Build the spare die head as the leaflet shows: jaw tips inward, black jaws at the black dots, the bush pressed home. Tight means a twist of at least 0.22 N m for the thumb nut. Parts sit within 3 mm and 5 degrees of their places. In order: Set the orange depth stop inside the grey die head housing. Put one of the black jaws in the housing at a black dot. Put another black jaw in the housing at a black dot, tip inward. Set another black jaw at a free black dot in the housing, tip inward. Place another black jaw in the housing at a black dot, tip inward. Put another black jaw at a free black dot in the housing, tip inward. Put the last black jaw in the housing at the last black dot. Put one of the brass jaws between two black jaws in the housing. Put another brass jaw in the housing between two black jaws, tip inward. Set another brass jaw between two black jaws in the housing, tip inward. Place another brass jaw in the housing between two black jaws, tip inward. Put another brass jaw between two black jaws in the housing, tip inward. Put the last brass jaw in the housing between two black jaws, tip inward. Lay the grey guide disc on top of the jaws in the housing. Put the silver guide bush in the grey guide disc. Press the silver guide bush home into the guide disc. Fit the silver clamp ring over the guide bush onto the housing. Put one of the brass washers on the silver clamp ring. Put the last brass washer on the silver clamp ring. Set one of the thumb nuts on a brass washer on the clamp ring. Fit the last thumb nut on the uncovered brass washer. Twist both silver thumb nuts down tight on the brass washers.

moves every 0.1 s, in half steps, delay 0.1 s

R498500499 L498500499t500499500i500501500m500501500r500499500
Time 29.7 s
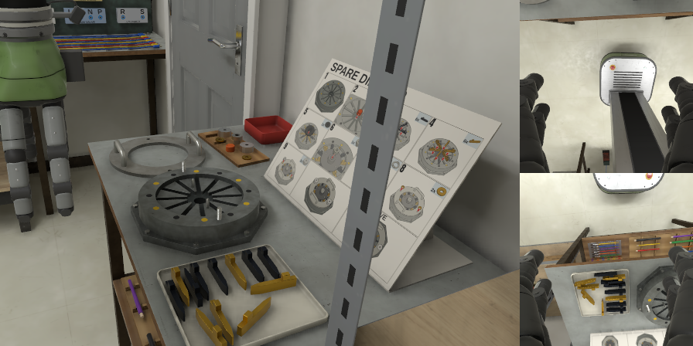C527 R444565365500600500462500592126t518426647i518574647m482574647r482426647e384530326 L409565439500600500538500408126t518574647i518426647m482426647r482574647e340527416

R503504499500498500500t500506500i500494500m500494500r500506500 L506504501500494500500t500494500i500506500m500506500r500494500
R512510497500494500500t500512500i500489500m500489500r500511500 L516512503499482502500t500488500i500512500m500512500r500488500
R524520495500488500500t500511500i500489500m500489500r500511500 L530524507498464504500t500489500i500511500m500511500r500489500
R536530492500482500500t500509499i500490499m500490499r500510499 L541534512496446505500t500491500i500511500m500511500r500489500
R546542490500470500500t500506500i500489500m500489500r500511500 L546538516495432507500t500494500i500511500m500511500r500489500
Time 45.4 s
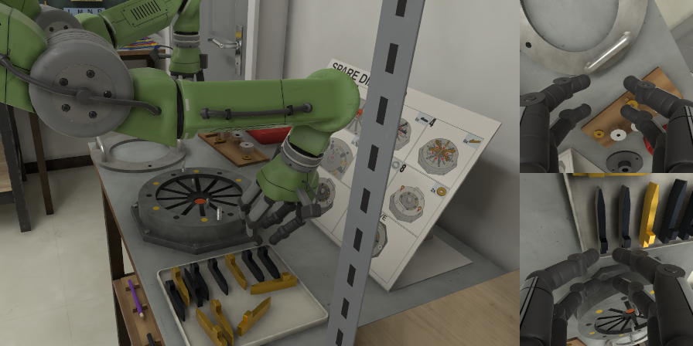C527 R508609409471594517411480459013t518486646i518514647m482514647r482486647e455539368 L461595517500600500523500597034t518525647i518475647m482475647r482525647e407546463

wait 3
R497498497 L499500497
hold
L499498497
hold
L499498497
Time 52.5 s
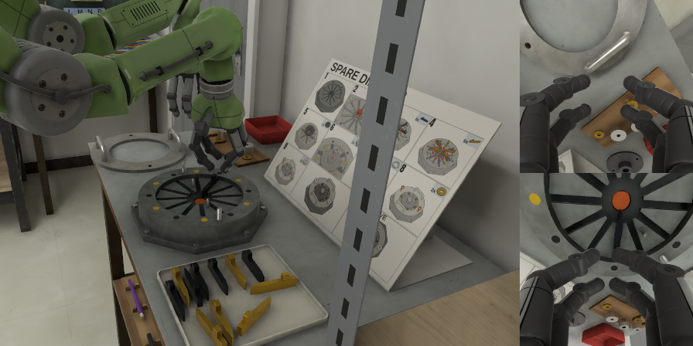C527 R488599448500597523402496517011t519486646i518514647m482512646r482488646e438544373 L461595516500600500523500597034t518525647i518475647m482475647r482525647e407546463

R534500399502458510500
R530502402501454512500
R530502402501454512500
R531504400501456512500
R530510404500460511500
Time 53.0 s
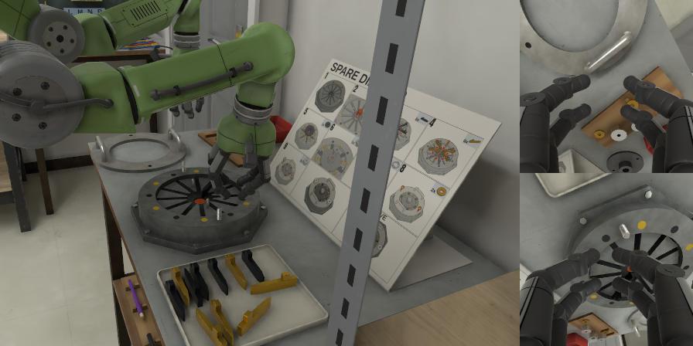C527 R497599418479595522405485473012t519486646i518514647m482514647r482486647e443541366 L461595516500600500523500597034t518525647i518475647m482475647r482525647e407546463

R524526421499468508500
R519542443498476505500
R509542469498486504500
R500532489
R499518497498498499500
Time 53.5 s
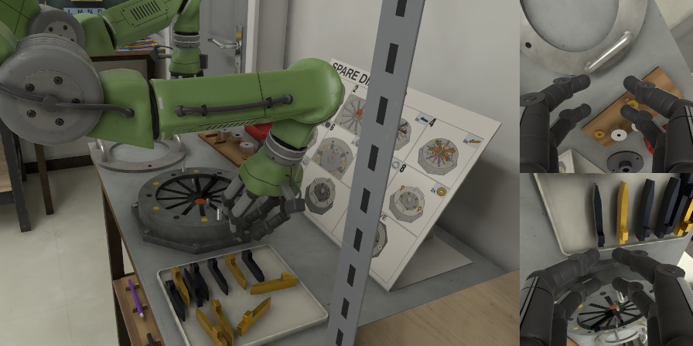C527 R501607405470594517412480456012t519486646i518514647m482514647r482486647e449541365 L461595516500600500523500597034t518525647i518475647m482475647r482525647e407546463

hold
hold
hold
R499508497
R499516497500502500500
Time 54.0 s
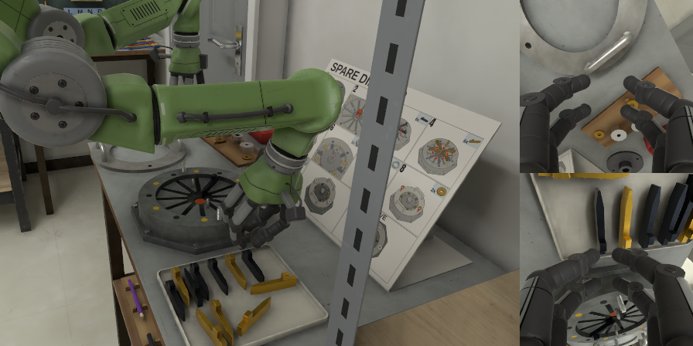C527 R501610405470594516413480456012t519486646i518514647m482514647r482486647e449541365 L461595516500600500523500597034t518525647i518475647m482475647r482525647e407546463

R499516497
R499512497
R502508501
R505504502
R504502502
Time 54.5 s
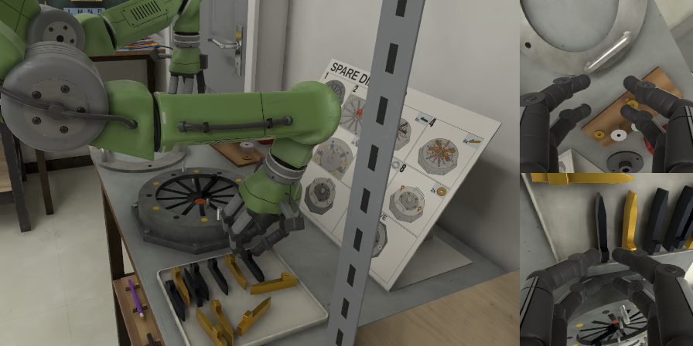C527 R502613406470594516412480456012t519486646i518514647m482514647r482486647e450542366 L461595516500600500523500597034t518525647i518475647m482475647r482525647e407546463

hold
hold
hold
Rt500501500i500498500m500498500r500502500
Rt500504500i500495500m500495500r500505500
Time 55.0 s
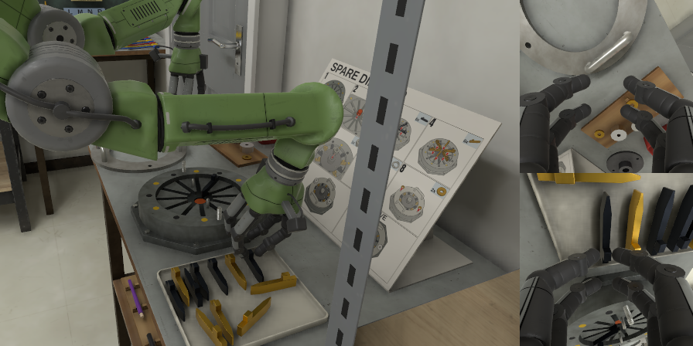C527 R502613406470594516412480456012t519486646i518514647m482514647r482486647e450542366 L461595516500600500523500597034t518525647i518475647m482475647r482525647e407546463

Rt500504500i500495500
Rt500504500i500494500m500495500r500505500
Rt500499500i500499499m500495500r500505500
Rt500501500i500497499m500497500r500503500
Rt500508496i500487494m500490495r500510495
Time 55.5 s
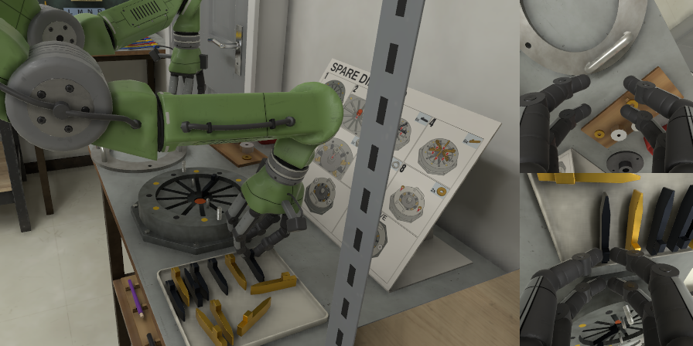C527 R502613406470594516412480456006t519488647i518511647m482507647r482493647e450542366 L461595516500600500523500597034t518525647i518475647m482475647r482525647e407546463

Rt500517492i500476488m500479488r500521488
Rt500523488i500468481m500471481r500529481
R498488499t500522488e500490500 Le502502501
R497476501501502498500t500522488
R495462515501512498500 Le499494497
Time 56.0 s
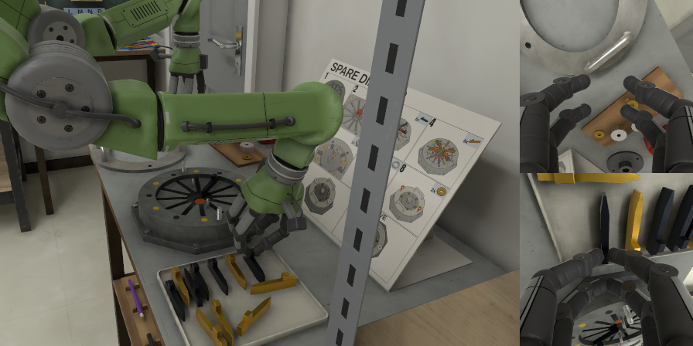C527 R502611406471594516412480457002t519491646i518509646m482505645r482495645e450541366 L461595516500600500523500597034t518525647i518475647m482475647r482525647e407546463

R491450535499526497500
R488446556498552495500
R486454570498578490500
R487462573496592489500
R487468569495596491500
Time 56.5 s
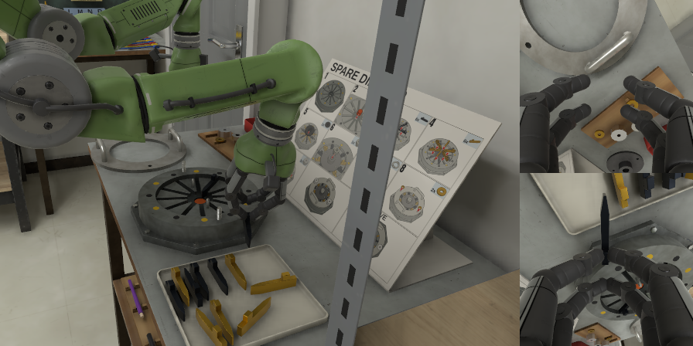C527 R500600420487596525401486501002t519491646i518509646m482505645r482495645e441544366 L461595516500600500523500597034t518525647i518475647m482475647r482525647e407546463

R490470563495596491500
R488472561492596492500
R488472562492596494500
R487476564491594496500
R488506556492586499500
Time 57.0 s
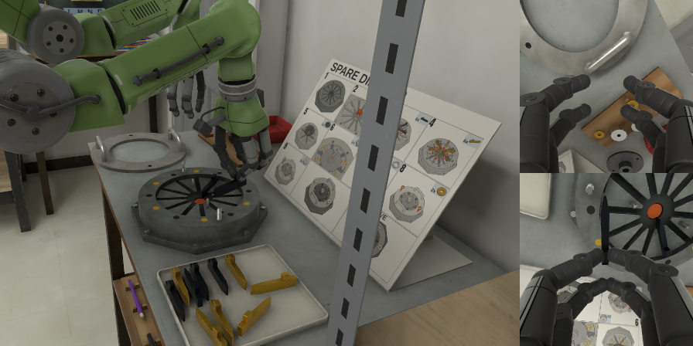C527 R498592437515598516439496579002t519491646i518509646m482505645r482495645e438545373 L461595516500600500523500597034t518525647i518475647m482475647r482525647e407546463

R489542539494572499500
R494552519496546500500
R497540503500520500500
R498522495502506501500
hold
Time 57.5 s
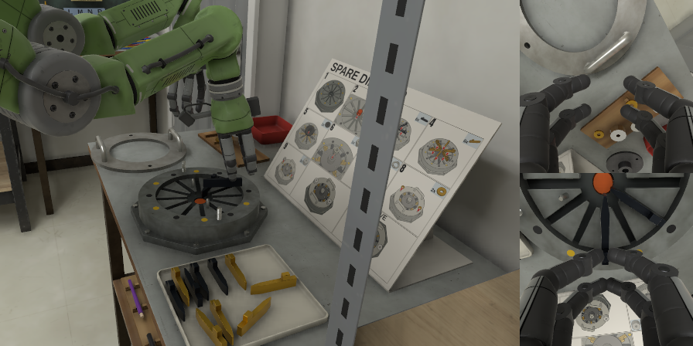C527 R497602445519598503480501598002t519491646i518509646m482505645r482495645e439546380 L461595516500600500523500597034t518525647i518475647m482475647r482525647e407546463

hold
hold
R500502500501496498500
R500506500503494497500
R498508499
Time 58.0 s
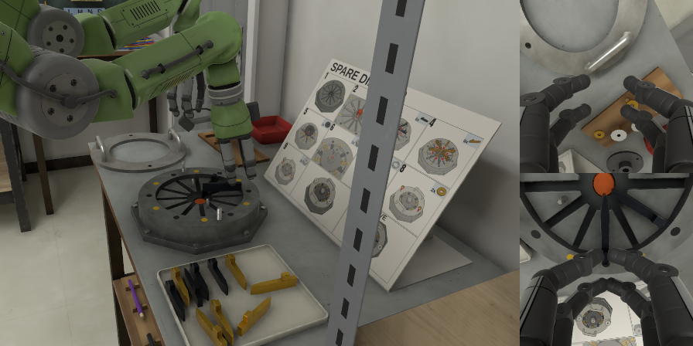C527 R497603445520598504478500598002t519491646i518509646m482505645r482495645e439547379 L461595516500600500523500597034t518525647i518475647m482475647r482525647e407546463

R499510497
R499512497
R499512497
R503510499
R504508500
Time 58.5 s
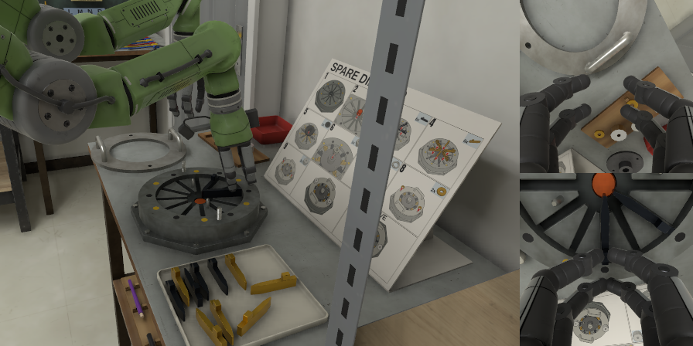C527 R497606445520598505477499597002t519491646i518509646m482505645r482495645e439547379 L461595516500600500523500597034t518525647i518475647m482475647r482525647e407546463

R503504499
hold
R499500497
hold
hold
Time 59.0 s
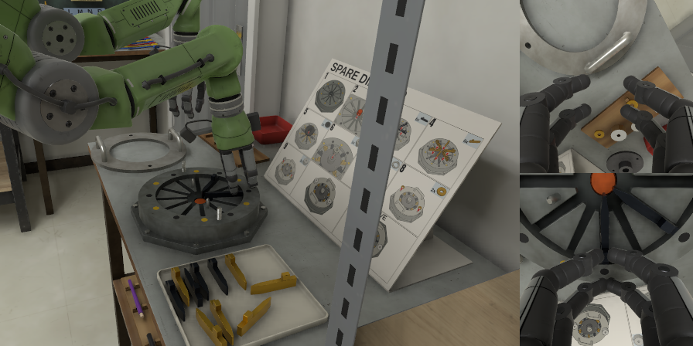C527 R498607445520598505477499597002t519491646i518509646m482505645r482495645e439547379 L461595516500600500523500597034t518525647i518475647m482475647r482525647e407546463

hold
Rt500512494i500484492m500485492r500515492
R499500497499500502500t500501500i500499500m500499500r500501500
R499498497500500500500t500499500i500501500m500501500r500499500
R499496497t500498500i500501500m500501500r500499500
R499484497501500498500t500498499i500501499m500501499r500499499
R499466493501502498500t500498499i500502499m500502499r500498499
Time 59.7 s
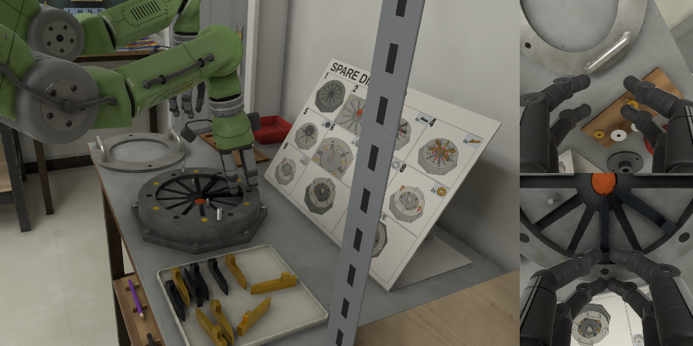C527 R498607445520598505477499597007t519488647i518511647m482507646r482493646e439547379 L461595516500600500523500597034t518525647i518475647m482475647r482525647e407546463

R496454470500514500500t500498500i500503500m500503500r500497500
R494450440500532500500m500505501r500495501
R491468413498554499500m500505501r500495501
R489490392498572499500
R486504382498584499500
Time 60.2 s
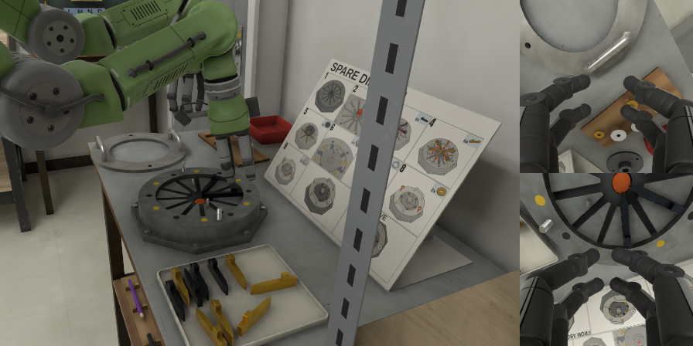C527 R496597427522598498514499599011t519486646i518514647m482513646r482487646e434548370 L461595516500600500523500597034t518525647i518475647m482475647r482525647e407546463

R487508381497590501500
R486510384497590501500
R484514388498588499500
R483530401498576499500
R485544421497560501500
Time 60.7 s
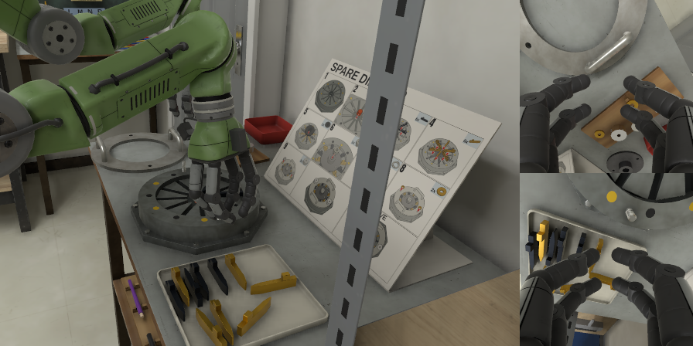C527 R493600400514598484577499564011t519486646i518514647m482514646r482486646e426551358 L461595516500600500523500597034t518525647i518475647m482475647r482525647e407546463

R491546452497536501500
R497538481498516499500
R499522497
hold
R498500499
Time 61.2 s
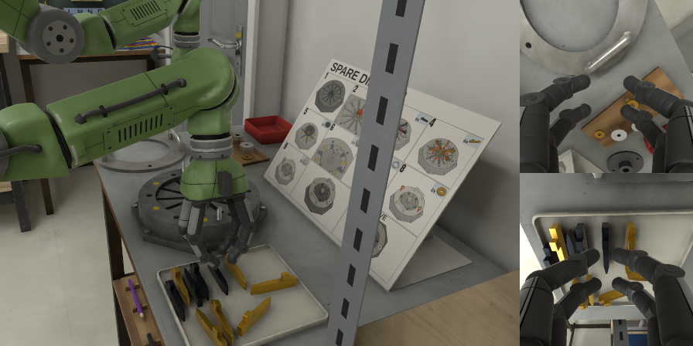C527 R491609392510597480589500545011t519486646i518514647m482514646r482486646e425554356 L461595516500600500523500597034t518525647i518475647m482475647r482525647e407546463

hold
R497502497
R497510497
R496518498502500501500
R498520499
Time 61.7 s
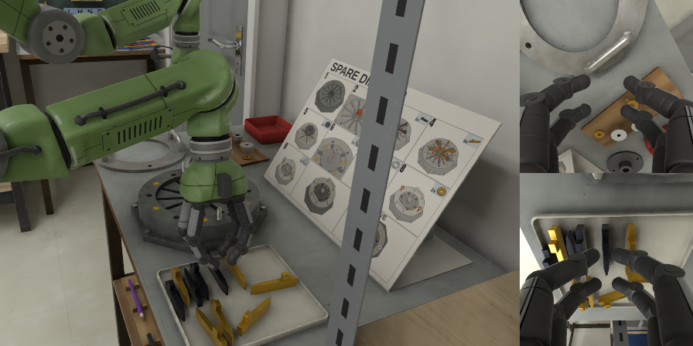C527 R491611391509598480589500545011t519486646i518514647m482514646r482486646e424554356 L461595516500600500523500597034t518525647i518475647m482475647r482525647e407546463

R500516500
R498508499
Ri500501500
hold
hold
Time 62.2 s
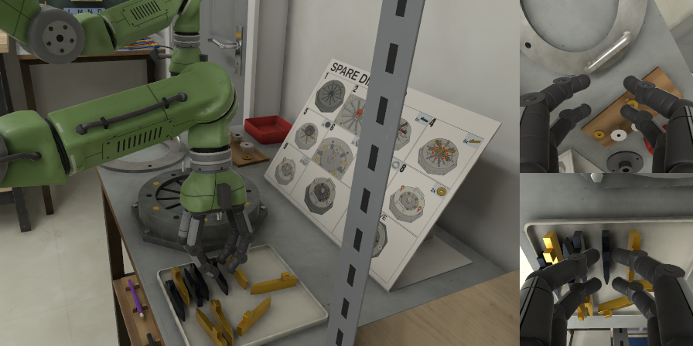C527 R491614391509598481589500545012t519486646i518514647m482514646r482486646e424555356 L461595516500600500523500597034t518525647i518475647m482475647r482525647e407546463

Rt500502500i500497500m500498500r500502500
Rt500504500i500495500m500496500r500504500
Rt500504500
Rt500504500i500495500m500496500r500504500
Rt500499500i500500499m500496500r500504500
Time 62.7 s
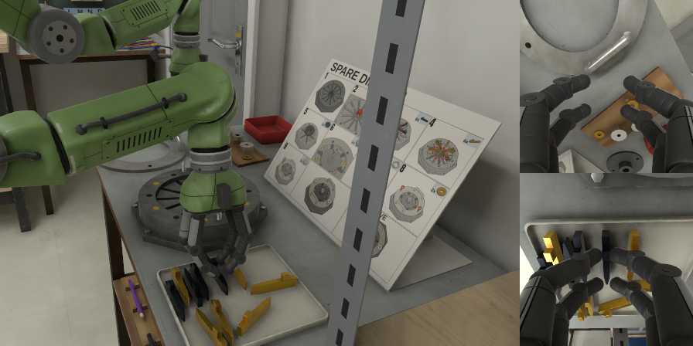C527 R491614391509598481589500545006t519489647i518511647m482510646r482490646e424555356 L461595516500600500523500597034t518525647i518475647m482475647r482525647e407546463

Ri500500499m500496500r500504500
Rm500496500r500504500
Rt500506498i500492497m500494497r500506497
Rt500515494i500480491m500483491r500517491
Rt500521490i500470484m500473483r500527483
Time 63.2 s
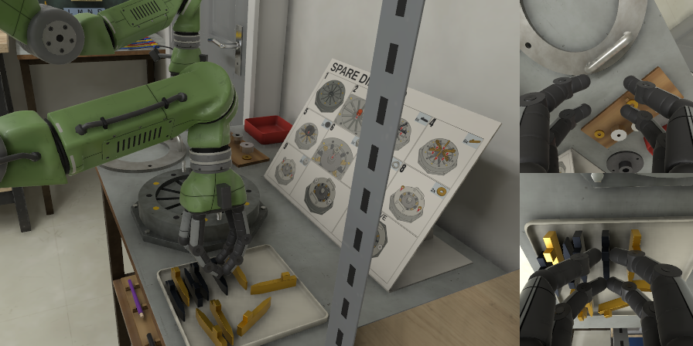C527 R491614391509598481589500545004t519490646i518510646m482506646r482494646e424555356 L461595516500600500523500597034t518525647i518475647m482475647r482525647e407546463

Rt500521489i500469482m500472482r500528482
R498488499t500521488
R498472499
R496452509
R489440524498498499500
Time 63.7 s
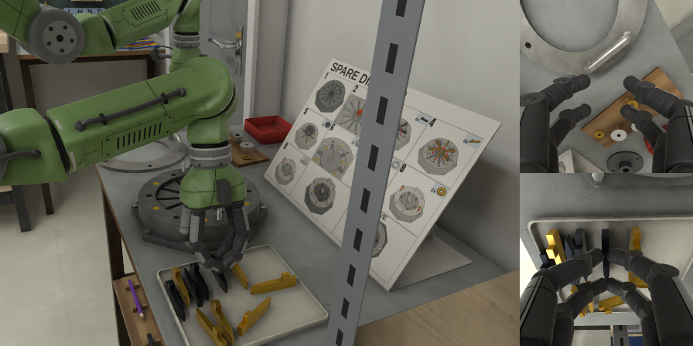C527 R491610392510598481589500545002t519491646i518509646m482505645r482495645e424553356 L461595516500600500523500597034t518525647i518475647m482475647r482525647e407546463

R478448554498494499500
R470466583498490499500
R465480598496486498500
R461488603496484498500
R461492603496484498500
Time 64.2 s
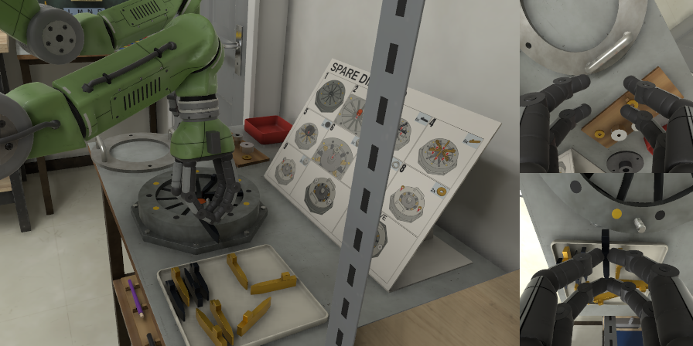C527 R484599411513597479585500553002t519491646i518509646m482505645r482495645e430550366 L461595516500600500523500597034t518525647i518475647m482475647r482525647e407546463

R464492602497484497500
R462490601499486497500
R463492599498486499500
R466498592498488499500
R470506577501492498500
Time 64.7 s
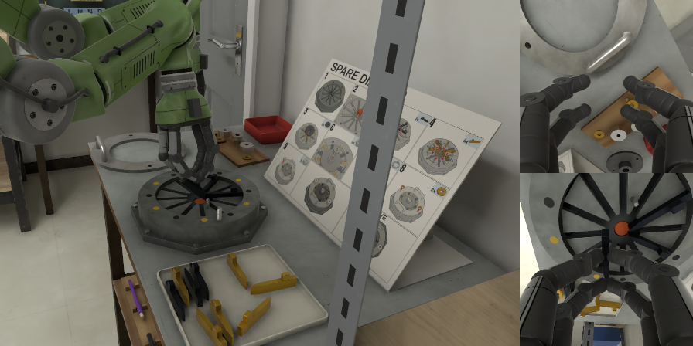C527 R474598439518596477577501564002t519491646i518509646m482505645r482495645e433546385 L461595516500600500523500597034t518525647i518475647m482475647r482525647e407546463

R481516548503496499500
R491522520502498501500
R499516502
hold
hold
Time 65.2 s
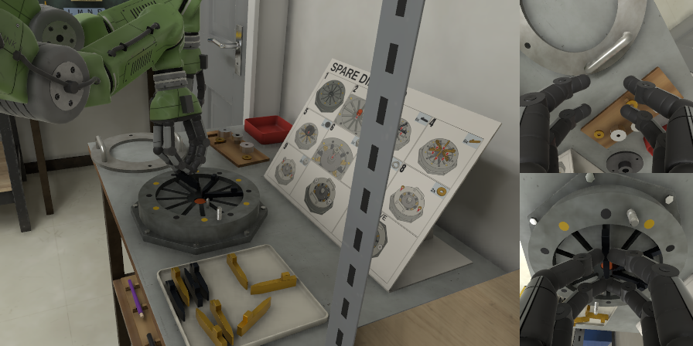C527 R470602449519595477575500566002t519491646i518509646m482505645r482495645e433546390 L461595516500600500523500597034t518525647i518475647m482475647r482525647e407546463

R499498497
hold
R498502499502498501500
R500504500
R499508497502498501500
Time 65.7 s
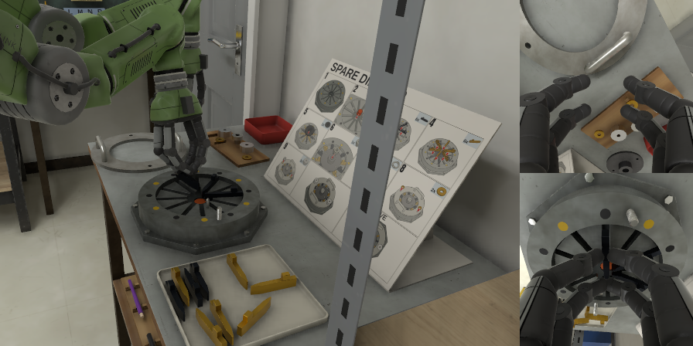C527 R470602449519596478574500567002t519491646i518509646m482505645r482495645e433547389 L461595516500600500523500597034t518525647i518475647m482475647r482525647e407546463

R499510497
R499512497
R499512497
R498512499
R495510502
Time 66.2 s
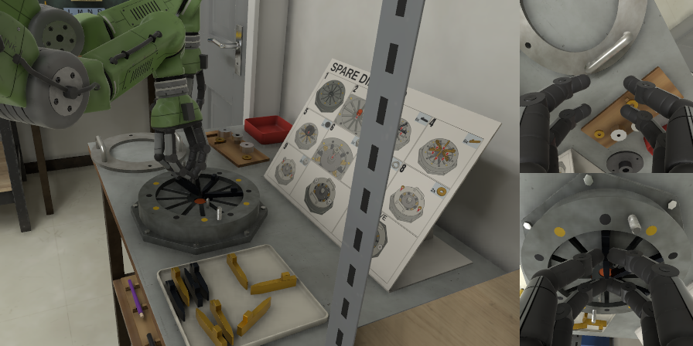C527 R471606449519596479574500567002t519491646i518509646m482505645r482495645e433548389 L461595516500600500523500597034t518525647i518475647m482475647r482525647e407546463

hold
R498500499
hold
hold
R499498497502500501500t500516492i500476487m500479488r500521488
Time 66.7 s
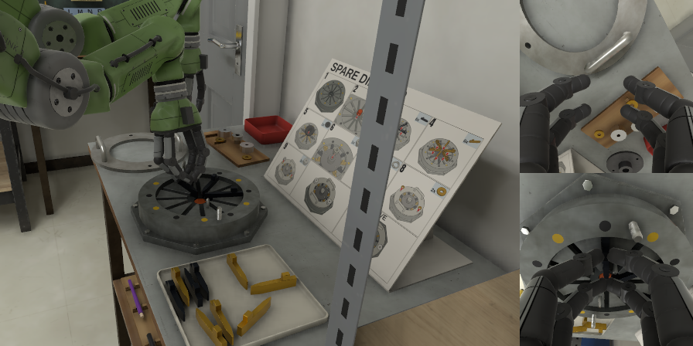C527 R470607450519596479574500567002t519491646i518509646m482505645r482495645e433548389 L461595516500600500523500597034t518525647i518475647m482475647r482525647e407546463

Rt500506498i500491497m500492497r500508497
Rt500499500i500501500m500501500r500499500
R499496497498500499500t500499500m500501500r500499500
R499484493t500499499i500501499m500501499r500499499
R500472485t500498499i500501499m500502499r500498499
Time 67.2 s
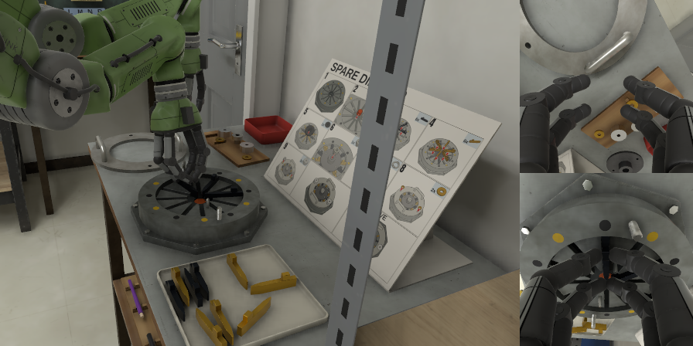C527 R470606449519596479574500567006t519489646i518511646m482507646r482493646e433548389 L461595516500600500523500597034t518525647i518475647m482475647r482525647e407546463

R502474455503502499500i500502500
R504482421503506497500m500505501r500495501
R506492398505508498500t500499501i500502501
R509502386506510496500m500504501r500496501
R509508381507512494500t500499501m500503501r500497501
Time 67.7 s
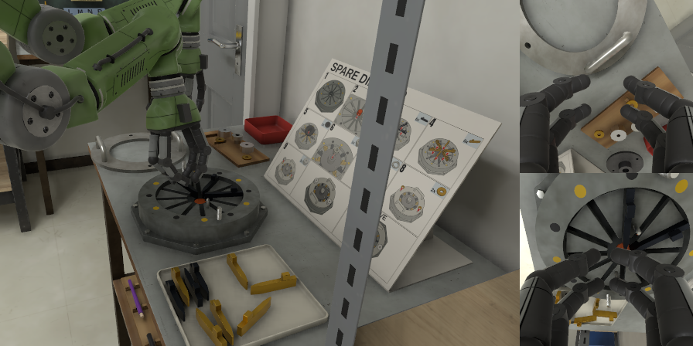C527 R472602429520596483577495563011t519486646i518513647m482512646r482488646e428552370 L461595516500600500523500597034t518525647i518475647m482475647r482525647e407546463

R509508381508514492500i500501500
R509508381508516492500
R506508382508516492500
R506508382508514492500
R508508383506512492500
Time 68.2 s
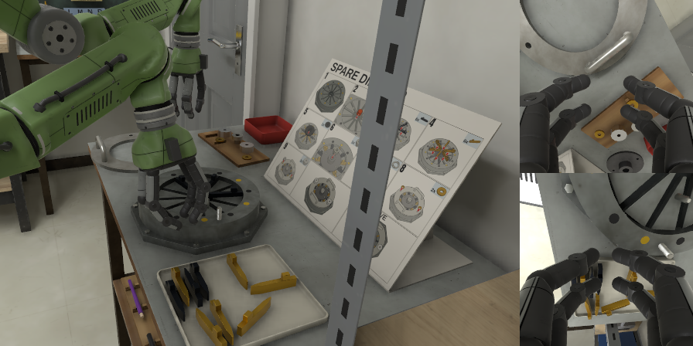C527 R475604397524596488584485552012t519486647i518514647m482514647r482486647e414555344 L461595516500600500523500597034t518525647i518475647m482475647r482525647e407546463

R507510391505512493500
R506516408502508495500
R504522441500504496500
R500524470499502497500
R499516487
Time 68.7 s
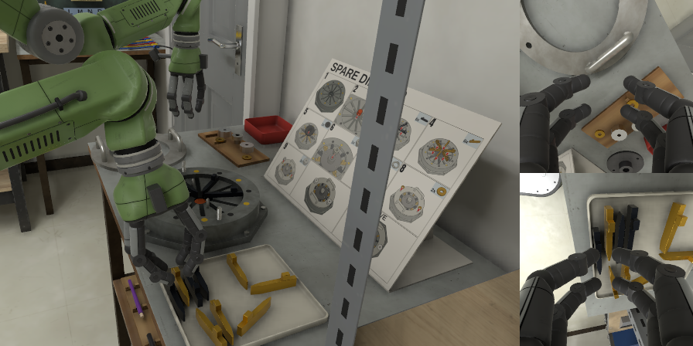C527 R477608378527596490587481546012t519486647i518514647m482514647r482486647e399553337 L461595516500600500523500597034t518525647i518475647m482475647r482525647e407546463

R500506496
hold
hold
R496508498501500498500
R496516500
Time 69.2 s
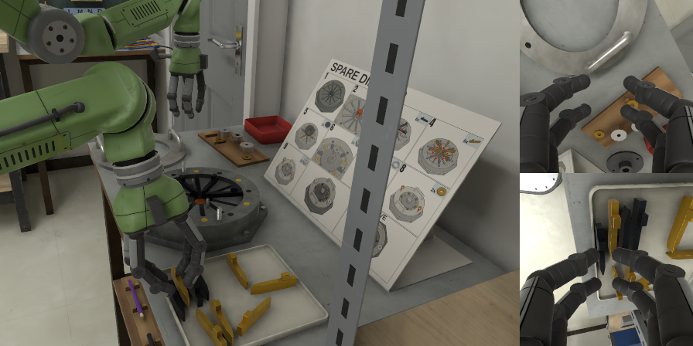C527 R477610377527596490587480545012t519486647i518514647m482514647r482486647e399553336 L461595516500600500523500597034t518525647i518475647m482475647r482525647e407546463

R497516501
R498512499
R495510496
R492506494
hold
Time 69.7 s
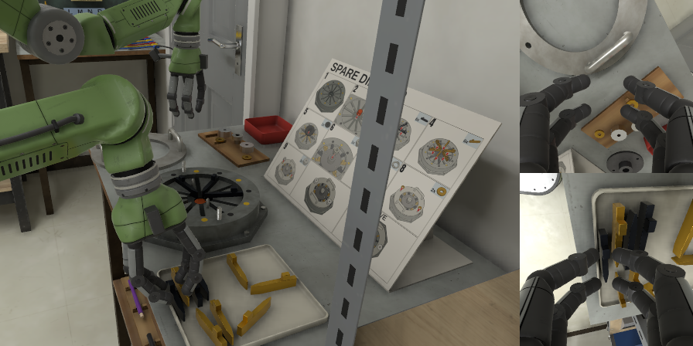C527 R476613377527596490587480545012t519486647i518514647m482514647r482486647e398553335 L461595516500600500523500597034t518525647i518475647m482475647r482525647e407546463

R496500498
hold
hold
Rt500503500i500497500m500497500r500503500
Rt500505500i500495500m500495500r500505500
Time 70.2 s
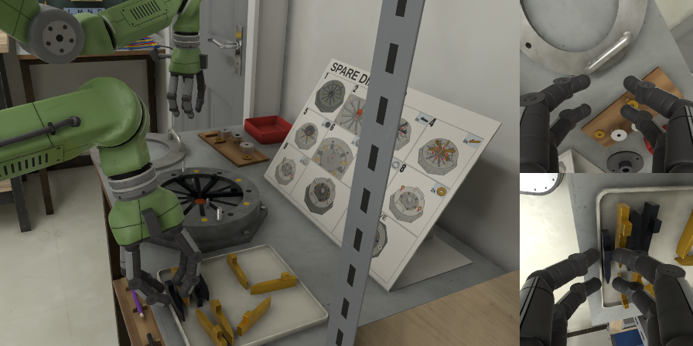C527 R475613376528596490587480545011t519487647i518514647m482514647r482487647e398553335 L461595516500600500523500597034t518525647i518475647m482475647r482525647e407546463

Rt500505500i500495500m500495500r500505500
Rt500505500i500495500m500495500r500505500
Rt500500499i500500499m500495500r500505500
Rt500505498i500493497m500495498r500505498
Rt500513494i500481491m500484492r500516492
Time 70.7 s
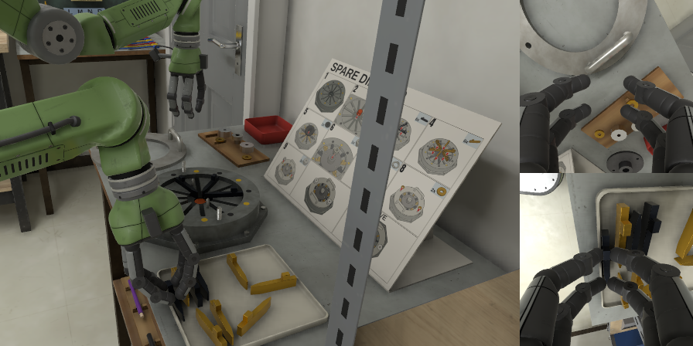C527 R475613376528596490587480545006t519490647i518512647m482507647r482493647e398553335 L461595516500600500523500597034t518525647i518475647m482475647r482525647e407546463

Rt500521489i500471484m500474484r500526484
R498496499t500523487i500468480m500472481r500528481
R498488499i500468481m500472482r500528482
R497476503t500522488
R496464520500494500500
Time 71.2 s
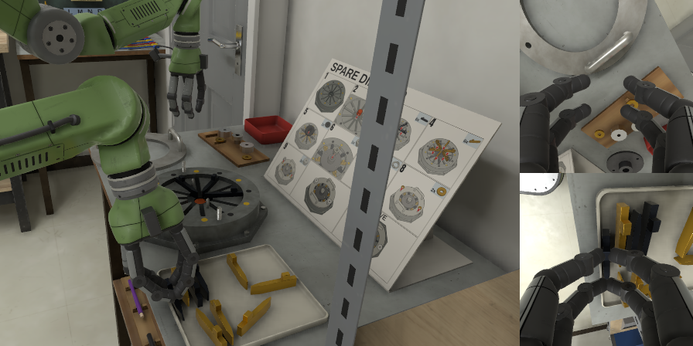C527 R475611377528596490587480545002t519492646i518510646m482505645r482495645e398553335 L461595516500600500523500597034t518525647i518475647m482475647r482525647e407546463

R494458543497484501500
R492462573494464504500
R491474594493446506500
R489482604491432505500e557502534 Le500502500
R489484604489424504500e551498542 Le500504500
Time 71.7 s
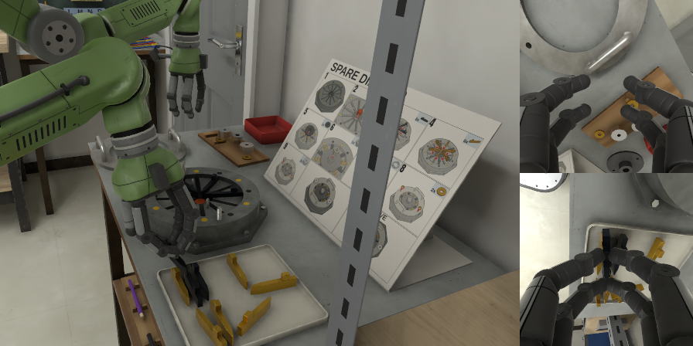C527 R473603394528596494569485571002t519492646i518510646m482505645r482495645e410554339 L461595516500600500523500597034t518525647i518475647m482475647r482525647e407546463

R487484604488422503500
R485484603487422501500
R482482604489426500500
R483484602492432499500
R483490593493446497500
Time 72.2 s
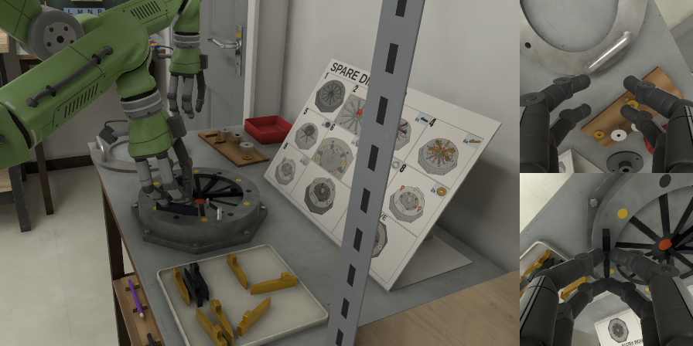C527 R469599426529596503499497600002t519492646i518510646m482505645r482495645e421554355 L461595516500600500523500597034t518525647i518475647m482475647r482525647e407546463

R485498579495460498500
R489512550498478499500
R496520520
R498516504
R499504497
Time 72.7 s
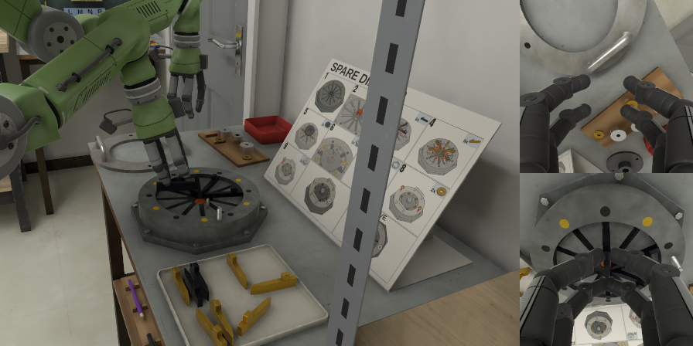C527 R467601438529596505480501598002t519492646i518510646m482505645r482495645e424554363 L461595516500600500523500597034t518525647i518475647m482475647r482525647e407546463

hold
hold
R499502497502498501500
R500506496503496503500
R500508496
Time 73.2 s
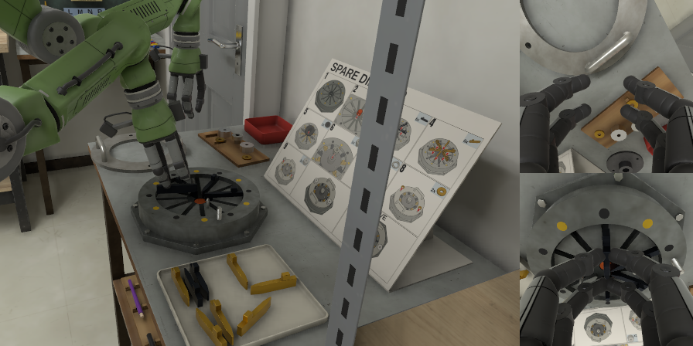C527 R467602438528596507479499598002t519492646i518510646m482505645r482495645e424554362 L461595516500600500523500597034t518525647i518475647m482475647r482525647e407546463

R499512497
R499512497
R499512497
R495512498
R493510497
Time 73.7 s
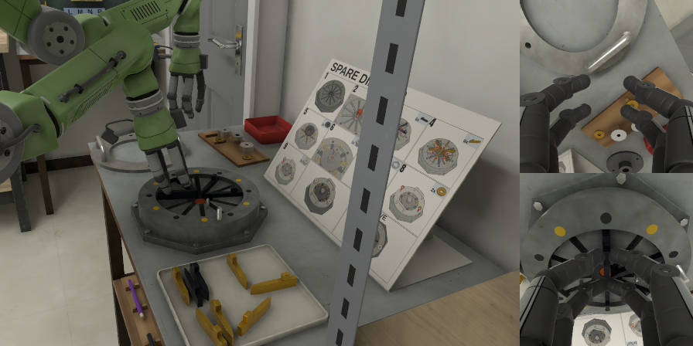C527 R467606438527596507479499598002t519492646i518510646m482505645r482495645e424555361 L461595516500600500523500597034t518525647i518475647m482475647r482525647e407546463

hold
hold
hold
Rt500511494i500483492m500485492r500515492
R498500499499500502500t500500499i500499500m500499500r500501500
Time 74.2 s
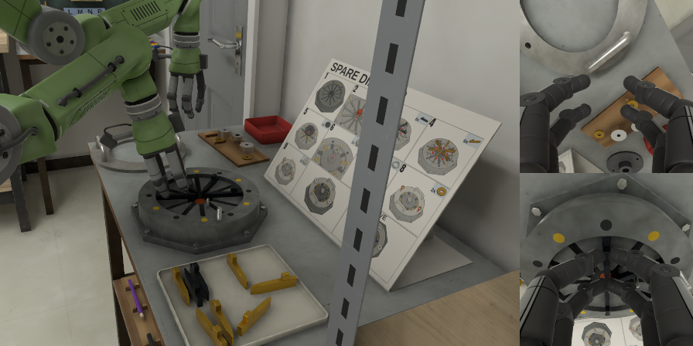C527 R466607438527596507479499598003t519491646i518510646m482505645r482495645e424555361 L461595516500600500523500597034t518525647i518475647m482475647r482525647e407546463

R498500499500500500500t500499500i500501500m500501500r500499500
R499496497t500499500i500502500m500501500r500499500
R501486494t500499500i500502500m500501500r500499500
R503474488501502498500t500498500i500502500m500502500r500498500
R511474465498512499500t500497500i500503500m500503500r500497500
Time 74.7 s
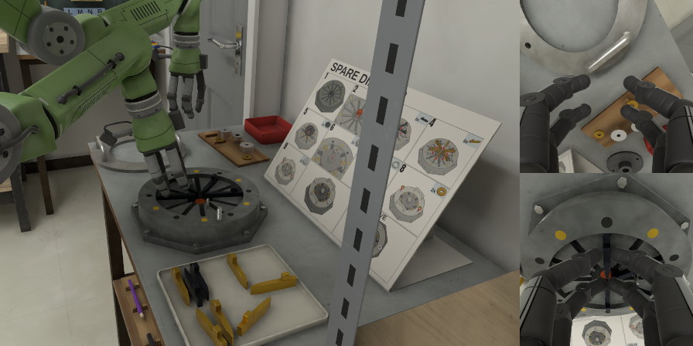C527 R467604437528596507479499598008t519489646i518513647m482508646r482492646e423555361 L461595516500600500523500597034t518525647i518475647m482475647r482525647e407546463

R523482438495528502500i500501500m500505500r500495500
R534492419492552503500r500495500
R537502407488572503500m500504501
R536508404486586507500r500498501
R535508406485592509500
